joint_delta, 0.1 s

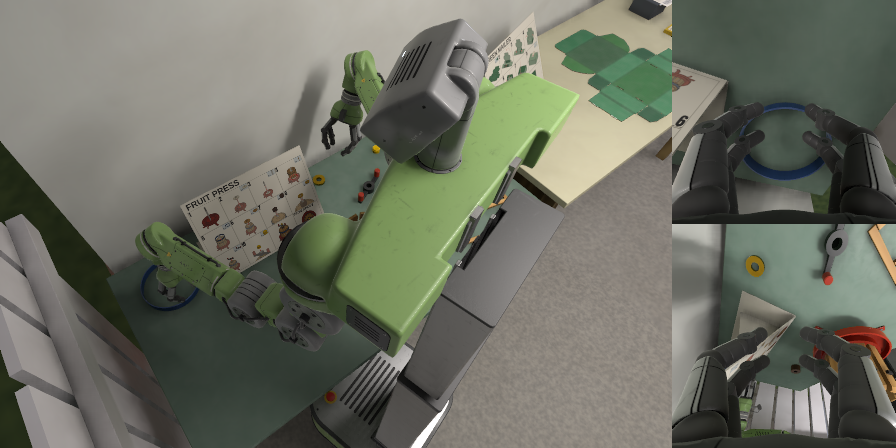R joints 30 -5 84 23 140 150 -99, 479 -334 195, -1 40 -92, -97 -22 -8, 35, tips 19 -26 147, 18 26 147, -18 26 147, -18 -26 146. L joints 7 14 32 47 38 -114 -57, 571 257 36, 0 0 -100, -4 100 0, 45, tips 19 30 146, 18 -30 147, -18 -31 147, -18 31 147. Torso joints 777. Base. Camera -131 439 1220, 35 -44 -83, -78 -63 0

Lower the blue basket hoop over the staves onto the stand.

R500501499500500500501499t500500500i500499500m500500500r500501500 L511520462491477541418489t500496500i500505500m500505500r500495500 B500500500
